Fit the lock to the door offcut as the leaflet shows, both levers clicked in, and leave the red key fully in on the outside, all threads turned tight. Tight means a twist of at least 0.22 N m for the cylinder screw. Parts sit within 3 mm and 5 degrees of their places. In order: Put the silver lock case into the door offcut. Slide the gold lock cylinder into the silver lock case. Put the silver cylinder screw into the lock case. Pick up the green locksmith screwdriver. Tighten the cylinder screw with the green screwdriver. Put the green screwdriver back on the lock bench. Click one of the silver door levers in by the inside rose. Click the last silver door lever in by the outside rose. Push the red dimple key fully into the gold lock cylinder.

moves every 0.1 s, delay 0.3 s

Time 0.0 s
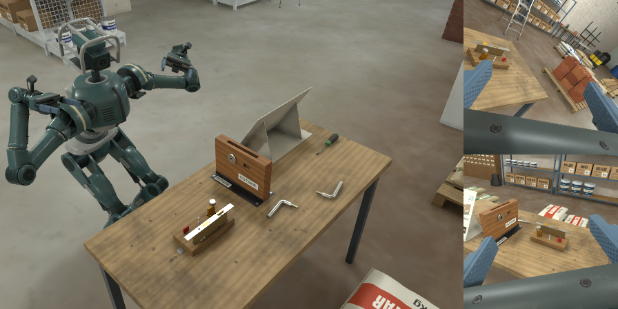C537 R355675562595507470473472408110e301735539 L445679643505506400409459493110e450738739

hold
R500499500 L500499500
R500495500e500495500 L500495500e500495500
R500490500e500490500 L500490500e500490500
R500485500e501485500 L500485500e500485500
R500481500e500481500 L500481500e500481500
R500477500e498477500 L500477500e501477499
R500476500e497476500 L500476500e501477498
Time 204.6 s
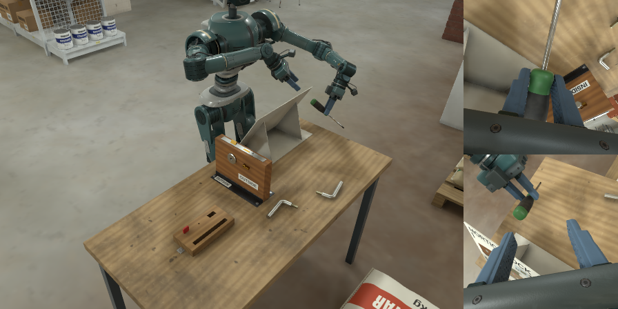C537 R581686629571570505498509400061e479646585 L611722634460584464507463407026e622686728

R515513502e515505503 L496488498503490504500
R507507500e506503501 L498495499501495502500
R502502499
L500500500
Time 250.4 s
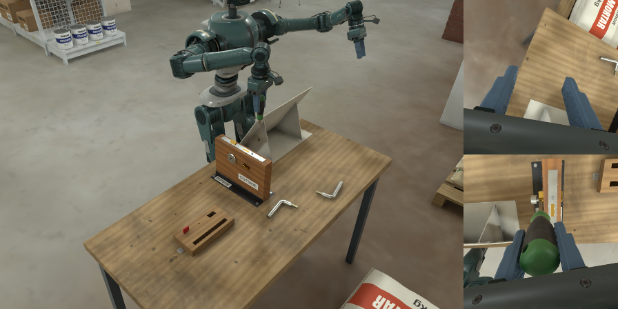C537 R537679572505600498448501414033e464644585 L653676672518592465454477414054e627662754

R548526539498487487500e522510498 L478516479498485524500
R548526538497486487500e524512499 L478516478498485524500
R548527539497485487500e527514500 L477517478498485525500
R547526539497486487500e530513502 L477517477498485524500
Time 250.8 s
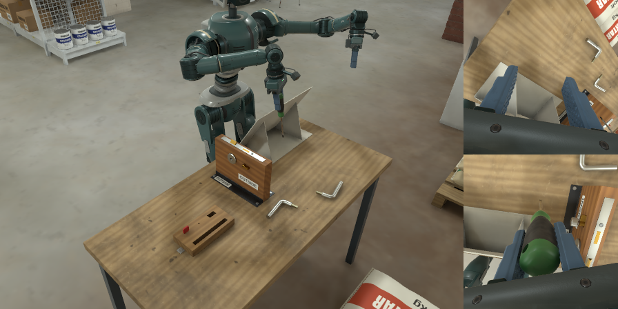C537 R558689589521598497465504406033e473647584 L643684663491593464486463408054e628666747

R547526539497486487500 L475518475498485524500
R547525540498486488500 L472522471498485524500
R546524539498487489500 L471526468498486523500
R543521535497489489500 L470529467498489518500
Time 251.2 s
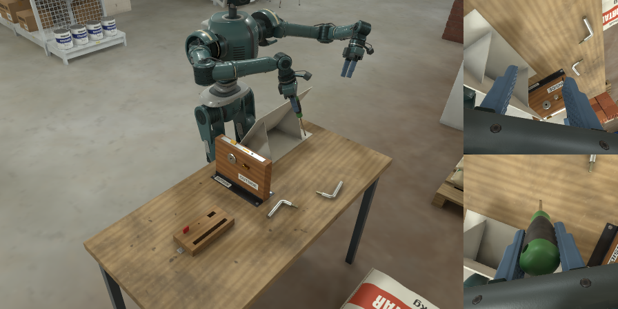C537 R579700605539592498486504401033e487652585 L633691653467584457521462410054e627674742

R537517530498490490500 L472529470499493512500
R527512522499493493500 L478523477500497506500
R517507514499496496500e514504506 L487516485500499502500
R509503507499498498500 L494509493
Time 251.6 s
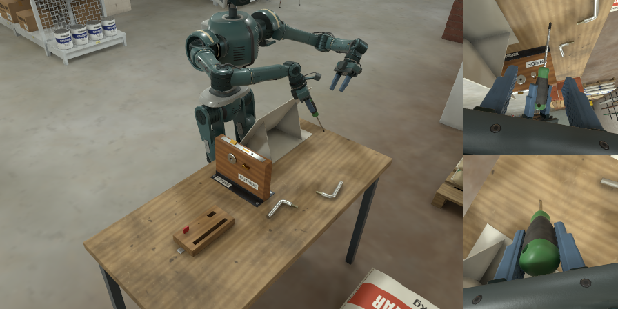C537 R598710621553585504505501400033e501660589 L620703639452571448547471417054e624684737

hold
hold
hold
hold
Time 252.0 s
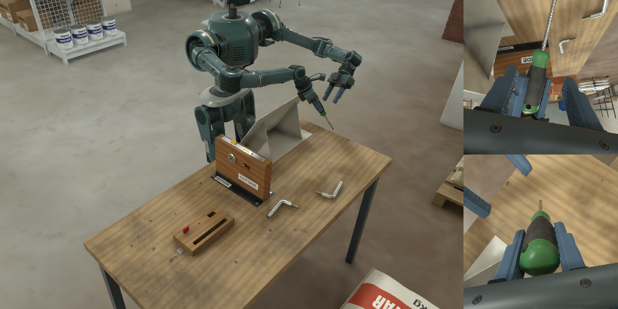C537 R604712626557582506511500401033e505661591 L615709633451569447550472418054e623686735

hold
L495507495
L489515489
L487520486
L488520486
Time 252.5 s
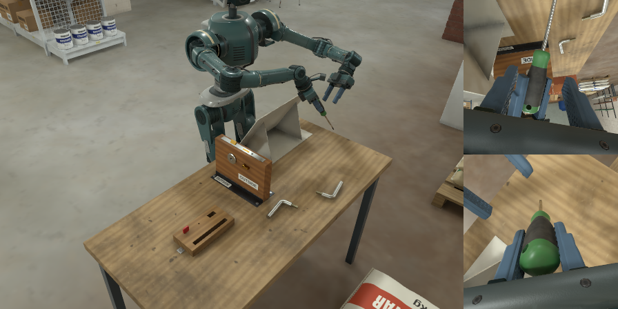C537 R604712626557582506511500401033e505661591 L615709633451569447550472418054e623687734

L489517488
L491514491
L495507495
L498502498
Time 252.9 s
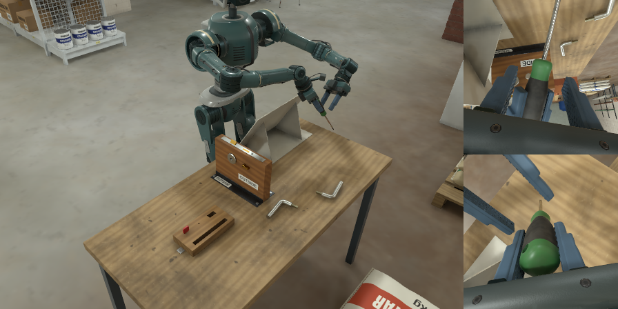C537 R604712626557582506510500401033e505661591 L609717628450569447550472418054e621691730

hold
hold
hold
L501500501500500499460
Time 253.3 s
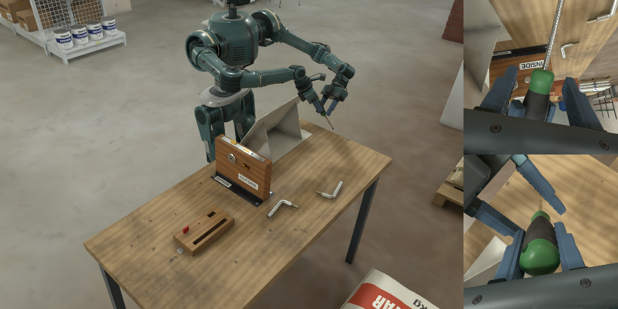C537 R604712626557582506510500401033e505661591 L607720626451569447550472418054e620691729

L501500501500500499460
L500500500500500500460
L500500500500500500460
L500500500500500500464
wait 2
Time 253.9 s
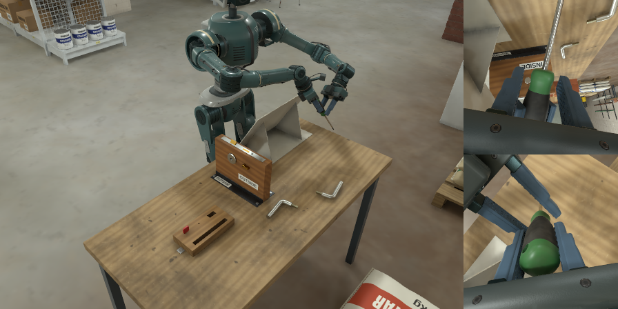C537 R604712626557582506510500401033e505661591 L607720626451569447550472418031e620691729

hold
R500500499500500499517
hold
hold
hold
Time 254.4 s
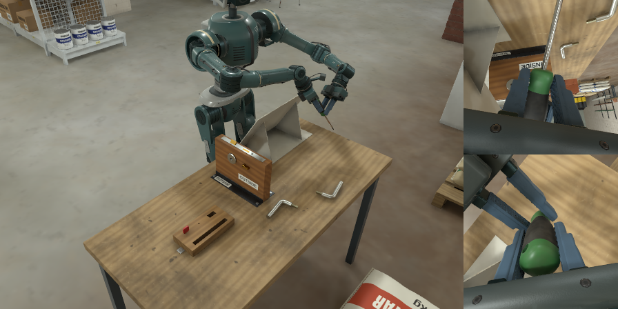C537 R604712626557582506511500401033e505661591 L607720626451569447550472418026e620691729

hold
hold
hold
hold
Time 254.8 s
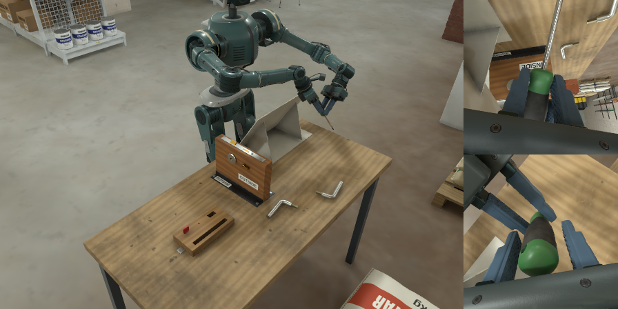C537 R604712626557582506511500401050e505661591 L607720626451569447550472418026e620691729

R492489499
R485477499 L500500500499501499500
R480468499 L501505502498506497500
R477463499500500499500 L503513505496511494500
R476455500500501498500 L507523507494517491500
R475448500500501497500e475476495 L510530508492521489500
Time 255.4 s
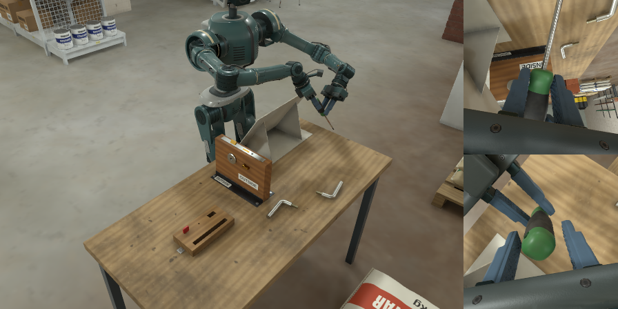C537 R599704626558582506511500401050e500657589 L608721626451569448546470416026e620692729

R472447494500503496500e468475495 L511532509491523488500
R470452484501506496500 L511531509490523488500
R467462471503510497500 L510527508490523488500
R466476459504512498500 L509522507491524488500
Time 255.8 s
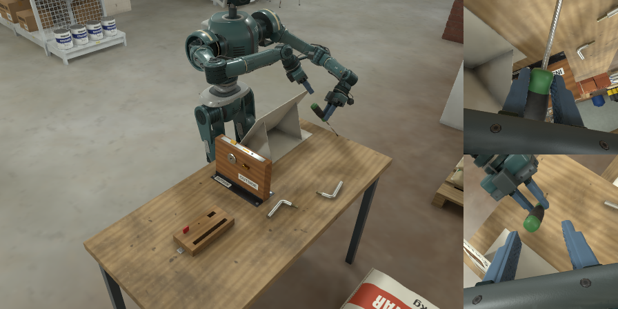C537 R587683625562579504508499400050e488648586 L611733629447572455515456412026e618694727

R467492450504514499500 L507519507491524487500
R469505446504515501500 L507516507491524487500
R471515446503515502500e464509502 L507515507492524487500
R473521447502515503500 L506514507492524488500
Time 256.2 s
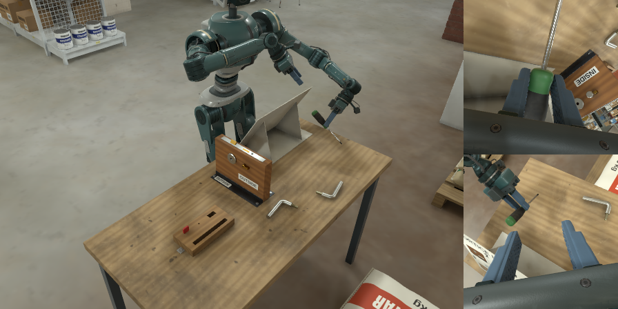C537 R572672608565576497491504400050e468647584 L615743633446576464475444421026e617696723

R474525448501516503500 L506514508492524488500
R474529448501516503500 L506513508492524488500
R474531449500516503500 L506513508493524487500
R473530451499515504500 L505512507493524487500
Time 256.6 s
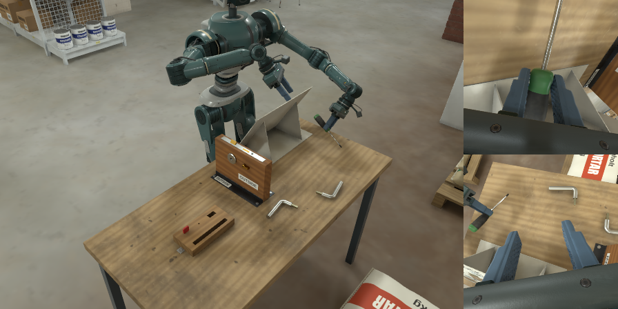C537 R560680585560579485468507405050e454652585 L618749636449582474439444444026e616695719

R471530450498516504500 L505512507492524488500
R470528452498516504500 L506511508492524488500
R470521456498514503500e486503505 L506512509493525487500
R473513463497512502500 L506512508493525488500
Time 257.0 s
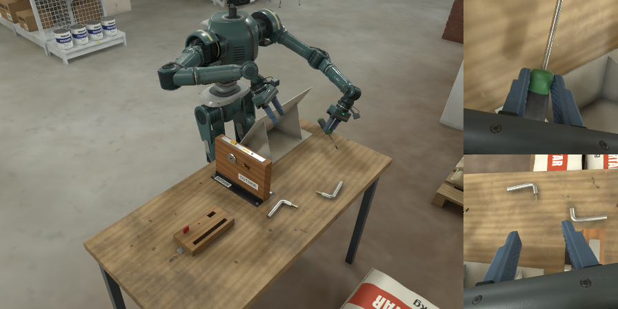C537 R549693563551581472447504416050e446657587 L620755639457588481415453476026e616695719

R479506473498509501500 L506513508493524488500
R487502484499505501500 L506513508493523488500
R494500492 L505514508493524488500
L505515507493524487500
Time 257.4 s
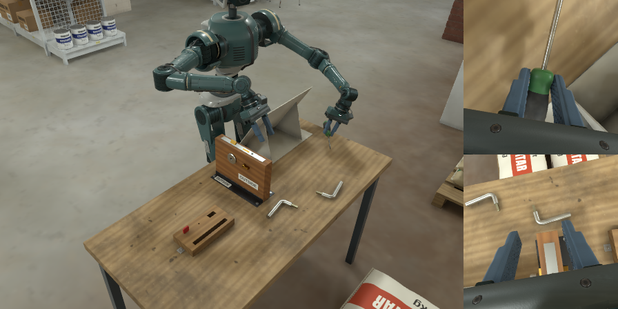C537 R537700547542582461432500427050e442658589 L623760643468594486406470515026e617695721

L506517508493524487500
L505518508494522489500
L504519506496516492500
L502518503497510495500
